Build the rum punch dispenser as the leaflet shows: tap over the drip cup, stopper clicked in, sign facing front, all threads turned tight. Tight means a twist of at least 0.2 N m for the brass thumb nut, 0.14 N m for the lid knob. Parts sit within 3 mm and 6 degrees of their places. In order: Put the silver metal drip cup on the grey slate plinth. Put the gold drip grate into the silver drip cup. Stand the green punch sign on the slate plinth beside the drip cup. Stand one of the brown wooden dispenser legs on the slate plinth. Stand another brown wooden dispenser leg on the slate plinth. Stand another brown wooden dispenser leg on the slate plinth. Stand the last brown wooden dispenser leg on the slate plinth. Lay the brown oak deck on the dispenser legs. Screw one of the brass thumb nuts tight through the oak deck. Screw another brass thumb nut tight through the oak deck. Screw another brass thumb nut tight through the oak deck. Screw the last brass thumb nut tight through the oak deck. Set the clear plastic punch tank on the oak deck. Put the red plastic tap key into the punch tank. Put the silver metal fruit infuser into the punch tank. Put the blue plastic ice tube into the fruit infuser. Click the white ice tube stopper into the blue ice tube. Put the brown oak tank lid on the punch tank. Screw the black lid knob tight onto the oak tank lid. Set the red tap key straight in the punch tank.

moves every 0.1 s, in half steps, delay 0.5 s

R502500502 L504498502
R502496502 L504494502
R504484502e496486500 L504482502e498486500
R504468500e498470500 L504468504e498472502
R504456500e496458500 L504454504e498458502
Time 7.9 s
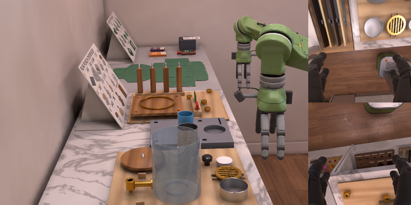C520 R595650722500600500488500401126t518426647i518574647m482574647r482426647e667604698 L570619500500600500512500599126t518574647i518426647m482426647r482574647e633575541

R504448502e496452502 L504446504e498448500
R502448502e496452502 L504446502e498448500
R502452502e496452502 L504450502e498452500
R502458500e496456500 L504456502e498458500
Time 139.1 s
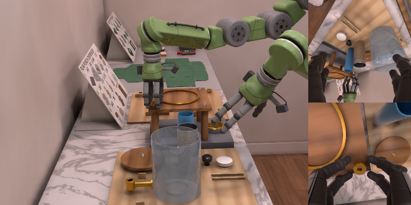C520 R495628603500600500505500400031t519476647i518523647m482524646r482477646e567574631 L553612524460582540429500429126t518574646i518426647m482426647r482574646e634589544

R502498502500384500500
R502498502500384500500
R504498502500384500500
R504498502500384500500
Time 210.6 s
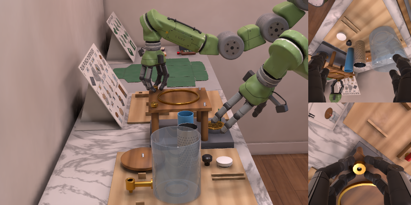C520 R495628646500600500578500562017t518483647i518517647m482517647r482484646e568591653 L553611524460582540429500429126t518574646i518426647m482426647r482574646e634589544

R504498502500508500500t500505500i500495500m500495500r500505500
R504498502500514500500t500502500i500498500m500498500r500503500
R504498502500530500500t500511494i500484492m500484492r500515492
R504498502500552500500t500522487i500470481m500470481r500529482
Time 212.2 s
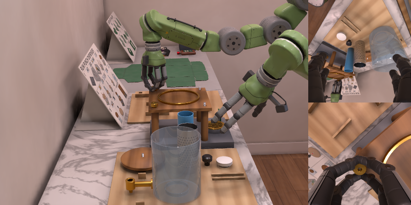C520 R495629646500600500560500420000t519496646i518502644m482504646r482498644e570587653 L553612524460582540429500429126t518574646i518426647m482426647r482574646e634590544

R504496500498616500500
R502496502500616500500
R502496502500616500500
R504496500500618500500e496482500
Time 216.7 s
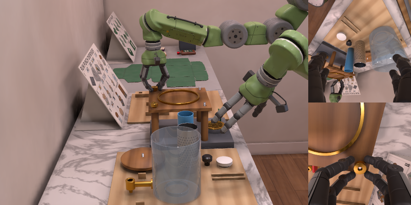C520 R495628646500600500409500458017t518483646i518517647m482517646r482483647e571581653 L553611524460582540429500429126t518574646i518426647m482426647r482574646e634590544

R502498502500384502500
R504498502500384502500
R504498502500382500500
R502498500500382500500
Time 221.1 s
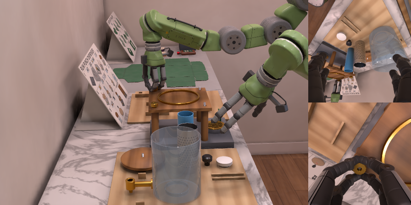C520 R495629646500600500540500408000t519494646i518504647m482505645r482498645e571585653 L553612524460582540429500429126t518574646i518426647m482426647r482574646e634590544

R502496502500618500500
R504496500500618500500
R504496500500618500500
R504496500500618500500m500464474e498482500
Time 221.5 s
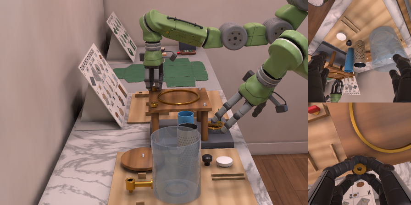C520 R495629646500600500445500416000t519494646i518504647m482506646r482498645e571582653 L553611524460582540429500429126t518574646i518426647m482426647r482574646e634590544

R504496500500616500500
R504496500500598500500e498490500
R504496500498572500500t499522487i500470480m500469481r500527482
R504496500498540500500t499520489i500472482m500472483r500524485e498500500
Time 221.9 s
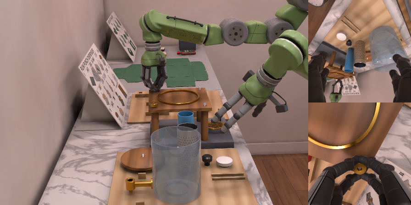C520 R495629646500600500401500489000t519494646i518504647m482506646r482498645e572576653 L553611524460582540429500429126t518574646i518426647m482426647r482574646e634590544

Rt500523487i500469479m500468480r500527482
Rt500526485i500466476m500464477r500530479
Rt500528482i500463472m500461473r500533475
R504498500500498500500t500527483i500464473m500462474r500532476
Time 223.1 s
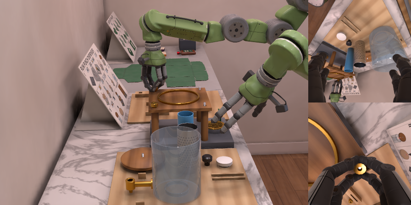C520 R495629647499600499409500542001t519490645i518507644m482509645r482494644e573576654 L553612524460582540429500429126t518574646i518426647m482426647r482574646e634590544

Ri500498500
hold
hold
hold
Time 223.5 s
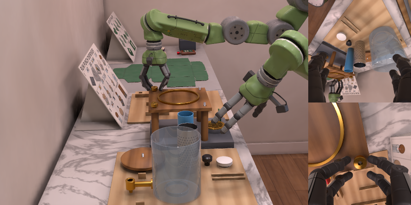C520 R496629651499600500401500514035t518475646i518526647m482524647r482476646e573578656 L553611524460582540429500429126t518574646i518426647m482426647r482574646e634590544

R504496500t500504500i500495500m500495500r500505500
hold
Rt500504500i500495500m500495500
R502498500t500504500i500498500m500495500r500505500
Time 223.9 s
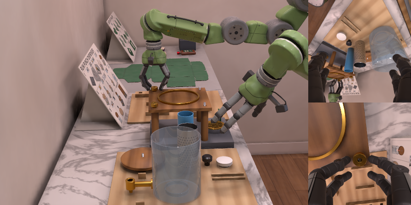C520 R496629651500600500401500513034t518475646i518525647m482524647r482475646e573578656 L553612524460582540429500429126t518574646i518426647m482426647r482574646e634590544

Rt500504500i500501500m500495500r500505500
Rt500502500i500501500m500495500
Rt500499500m500495500r500505500
Rm500495500r500505500
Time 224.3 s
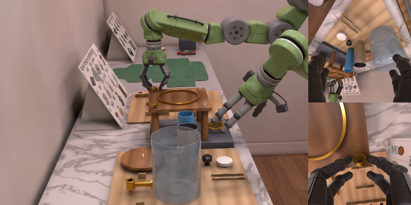C520 R496628651500600500401500513027t518479646i518522647m482521647r482479646e573578656 L553611524460582540429500429126t518574646i518426647m482426647r482574646e634590544

Rm500494500r500505500
Rm500494500r500505500
Rm500494500r500505500
Rm500494500r500505500
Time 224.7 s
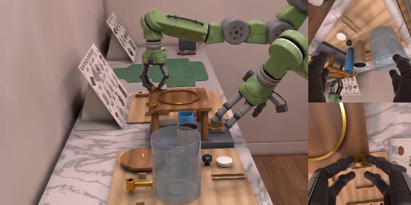C520 R496628651500600500401500513025t518481647i518522647m482515647r482484646e573577656 L553611524460582540429500429126t518574646i518426647m482426647r482574646e634590544

Rr500505500
R504498502500502500500t500506498i500490497m500491496r500508496
R504498502500514500500t500520492i500472488m500474484r500526485
R506498500498528500500t500501500i500499500m500498499r500503500
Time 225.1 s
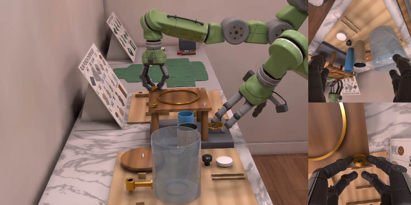C520 R496628651500600500401500513027t518479647i518522647m482509647r482490647e573577656 L553612524460582540429500429126t518574646i518426647m482426647r482574646e634590544

R508498500498538500500t500511496i500482494m500481490r500518491e502500500
R510498500500542500500t501524488i500466482m500466476r500534477e502500498
R510498500500540500500t501533481i500455471m500456463r500544464e502498498
R510498498500534500500r500543465
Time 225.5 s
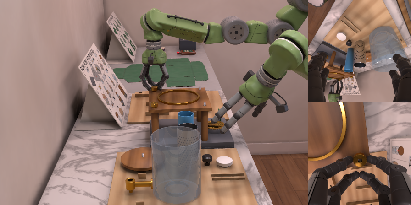C520 R496628651500600500401500514023t518481646i518520646m482505647r482493646e573577656 L553611524460582540429500429126t518574646i518426647m482426647r482574646e634590544

R506496500500520500500t500528485i500460476m500459468r500540470
R504496500t500530483i500457472m500456464r500542466
hold
hold
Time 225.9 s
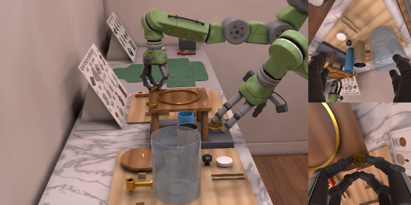C520 R497629650500600500409500541019t518483646i518518646m482504646r482494646e574577656 L553611524460582540429500429126t518574646i518426647m482426647r482574646e634590544

hold
hold
hold
hold
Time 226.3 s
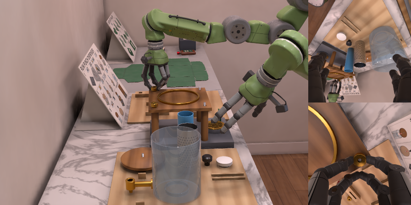C520 R498629650500600500414500552018t518484645i518518646m482504646r482495646e575577655 L553612524460582540429500429126t518574646i518426647m482426647r482574646e634590544

R506494500500514500500
R508494498500530500500
R508496498500540500500
R508496496498542500500
R508496496498540500500
R508496498500534500500e500502498 Le496498498
R506496498500522500500e500504498
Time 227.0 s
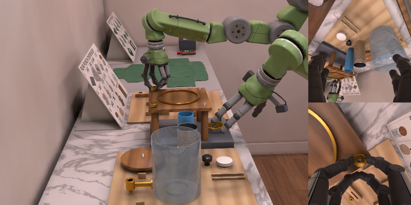C520 R498629650500600500420500560018t517484645i518518646m482504646r482495646e575576655 L553612524460582540429500429126t518574646i518426647m482426647r482574646e634590544

hold
hold
hold
R504496498500514500500
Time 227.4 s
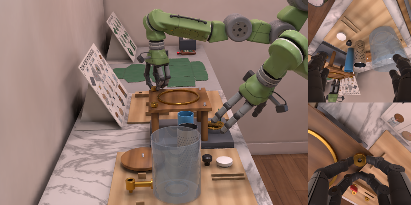C520 R499629649500600500440500580018t517484645i518518646m482504646r482495646e576575655 L553611524460582540429500429126t518574646i518426647m482426647r482574646e634589544

R506496496500530500500
R508496496500538500500
R508496496500542500500t502530483i499457471
R506496494500540500500i499457471
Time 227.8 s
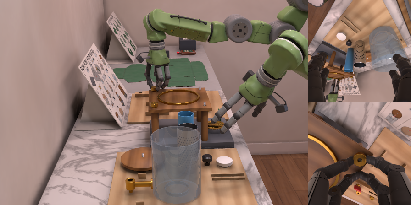C520 R499629649500600500443500582018t517484645i518518646m482504646r482495646e576576655 L553611524460582540429500429126t518574646i518426647m482426647r482574646e634589544

R506496494500534500500i499457471
R504496498498522500500i498457472
Ri498456471
R504496500i498457471
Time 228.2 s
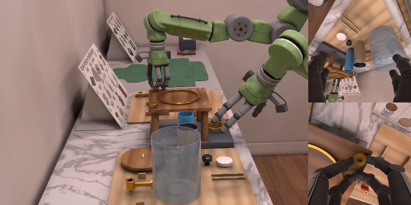C520 R500629648500600500464500593018t517484645i518518646m482504646r482495646e577574654 L553612524460582540429500429126t518574646i518426647m482426647r482574646e634589544

Ri498457471
Rt502523488i498465481m500465475r500534476
Rt501508497i499487496m500486494r500513494
R504498500t500499500i500500501m500500501r500500501
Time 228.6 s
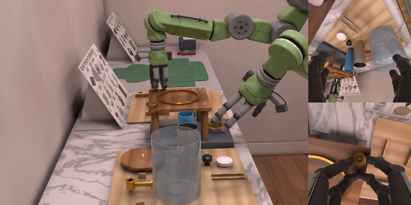C520 R500628647500600499479501598018t517484645i518518646m482504646r482495646e577573654 L553611524460582540429500429126t518574646i518426647m482426647r482574646e634589544

Rt500499500i500501500m500501500r500499500
R504498500t500499499i500501499m500501499r500499499
Rt500498500i500501499m500501499r500499499
Rt500494500i500504499m500506499r500494499
R502492500t501487501i500512500m500517500r500482500
R504482500i500512500m500522500r500480500
R504472502t501494501i500507501
R504468502t501500501i500501501
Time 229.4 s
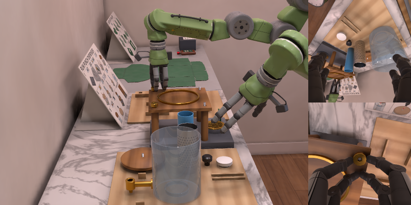C520 R500628647500600499480501598025t517481645i518522646m482507647r482492646e577573654 L553611524460582540429500429126t518574646i518426647m482426647r482574646e634589544

R504476506t501502500i500497500
R508486510500498500500i500497500m500501500
R518488524500494500500t500501500
R527488536500490500500
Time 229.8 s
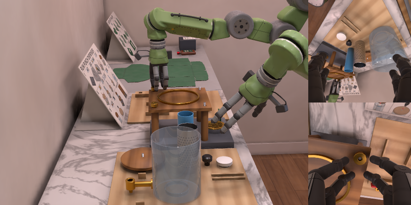C520 R500626647500600499480501598046t518469646i518531646m482523647r482476646e577571654 L553612524460582540429500429126t518574646i518426647m482426647r482574646e634589544

R531486539500488500500
R529486537500488500500
R521490528500492500500
R512494516500494500500
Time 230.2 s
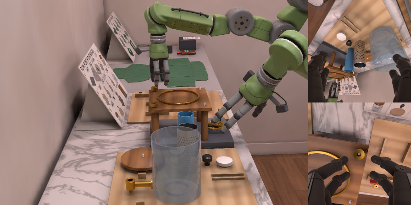C520 R501622649500600499479501598043t519471646i518530646m482529647r482471646e578569655 L553612524460582540429500429126t518574646i518426647m482426647r482574646e634589544

R506496506
R502498502
hold
hold
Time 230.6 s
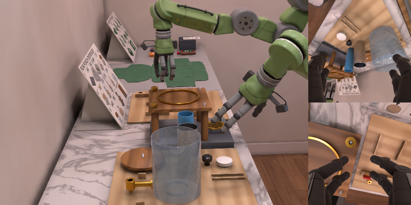C520 R506619656499600499471501596043t518471647i518529647m482529647r482471646e583570659 L553611524460582540429500429126t518574646i518426647m482426647r482574646e634589544

hold
hold
hold
R502500500
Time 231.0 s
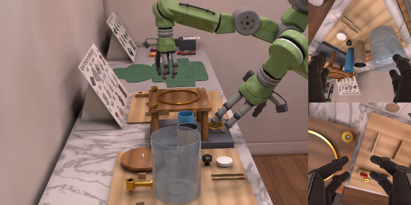C520 R507619658500600499469501595043t518471647i518529647m482529647r482471646e584570659 L553612524460582540429500429126t518574646i518426647m482426647r482574646e634589544

hold
R502500502
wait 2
R504498500 B498501496
B494503484
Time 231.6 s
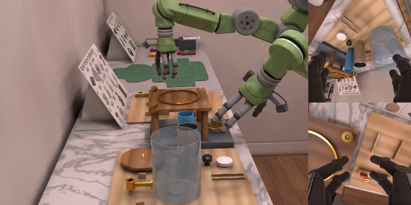C520 R507619658500600499469501595043t518471647i518529647m482529647r482471646e584570659 L553611524460582540429500429126t518574646i518426647m482426647r482574646e634589544

B488507467
R506496502500500500500 B482510451
B478512439
B476513434
B476514434
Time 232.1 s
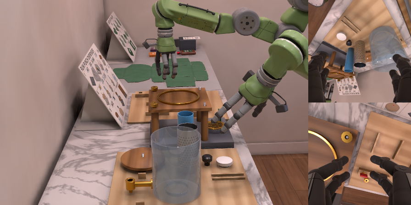C520 R508619659500600499470501595043t518471647i518529647m482529647r482471646e586570660 L552612525460582541429500430126t518574646i518426647m482426647r482574646e634589544

B478513440
B483510450
B488507465
B494503483
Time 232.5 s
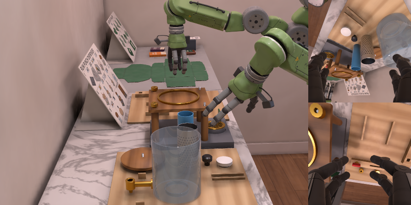C520 R525619680500600499485501599043t518471647i518529647m482529647r482471646e604570670 L549611541467582546419500442126t518574646i518426647m482426647r482574646e632589548

hold
hold
hold
hold
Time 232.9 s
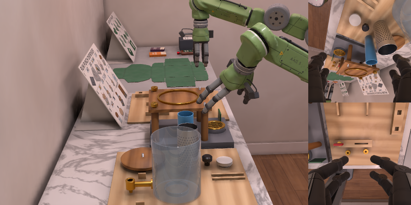C520 R548618699499600499501501600042t518471647i518529647m482529647r482471646e621570675 L548611557475582551410500456126t518574646i518426647m482426647r482574646e630589550

hold
hold
R504498499
hold
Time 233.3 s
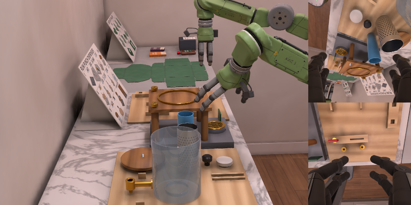C520 R549619701500600499503501600042t518471647i518529647m482529647r482471646e622570676 L547612559476582552409500458126t518574646i518426647m482426647r482574646e630589550

hold
R503508501
R505518502
R508536503
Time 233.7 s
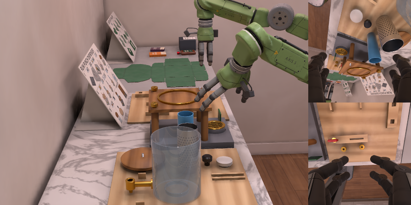C520 R550619700500600499503501600042t518471647i518529647m482529647r482471646e622570676 L548611559476582552409500458126t518574646i518426647m482426647r482574646e630589550

R510552505500498500500
R510572505
R509582507501498502500
R511582506
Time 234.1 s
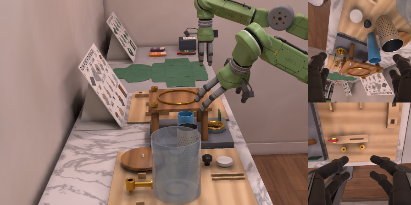C520 R550620700500600499503501600042t518471647i518529647m482529647r482471646e622571676 L547612559476582552409500458126t518574646i518426647m482426647r482574646e630589550

R511572506503498501500
R508558505
R507544502500498500500
R506530500
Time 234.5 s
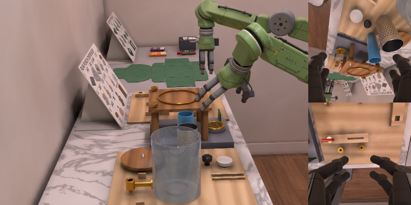C520 R552635702500600499502501600042t518471647i518529647m482529647r482471646e624580676 L548611559476582552409500458126t518574646i518426647m482426647r482574646e630589550

R504518500
hold
R503500501
hold
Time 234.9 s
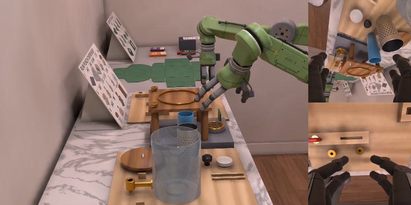C520 R553648703500600500501500600042t518471647i518529647m482529647r482471646e625586676 L547611559476582552409500458126t518574646i518426647m482426647r482574646e630589550

hold
R502506499e498494501
R502516499501498502500
R504532499
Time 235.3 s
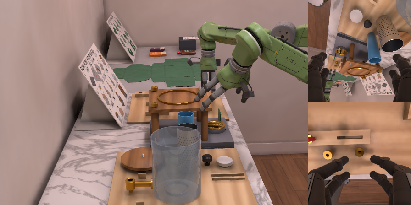C520 R553651703500600500500500600042t518471647i518529647m482529647r482471646e626588676 L547611559476582552409500458126t518574646i518426647m482426647r482574646e630589550

R504546499
R502546499
R502538499
R502526499
R502514499
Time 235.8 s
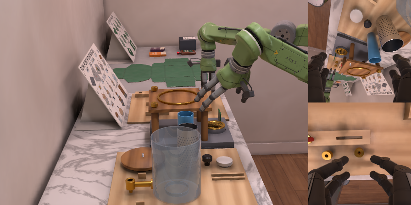C520 R553654703500600500499500600042t518471647i518529647m482529647r482471646e626588676 L547612559476582552409500458126t518574646i518426647m482426647r482574646e630589550

R504506499
hold
hold
hold
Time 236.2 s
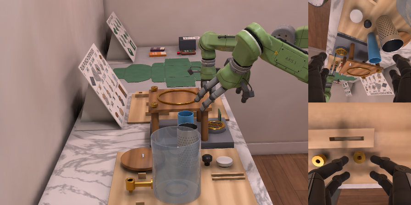C520 R553664703500600500499500600042t518471647i518529647m482529647r482471646e626592676 L547612559476582552409500458126t518574646i518426647m482426647r482574646e630589550

Rt500503500i500497500m500497500r500502500
R503498501t500508500i500492500m500491500r500508500
Rt500512500i500488500m500488500r500511500
Rt500511500i500488500m500489500r500511500
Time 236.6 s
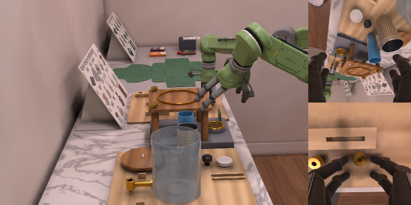C520 R553665703499600500499500600042t518471647i518529647m482529647r482471646e626592676 L548611559476582552409500458126t518574646i518426647m482426647r482574646e630589550

Rt500505500i500495500m500494500r500504500
Rt500499500i500500499m500496500r500504501
Rt500506498i500491497m500493498r500505498
Rt500515494i500480492m500483492r500517493
Rt500522490i500470486m500474486r500526486
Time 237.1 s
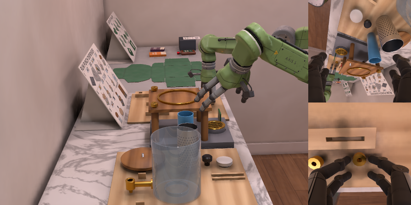C520 R553665703499600500499500600023t518481647i518520647m482519647r482480646e626592676 L547611559476582552409500458126t518574646i518426647m482426647r482574646e630589550

Rr500521489
Rt500520491i500472487m500486493r500514493
R502492499t500518492i500473488m500488494r500512494
R502486499t500518493i500474489m500488495r500512495
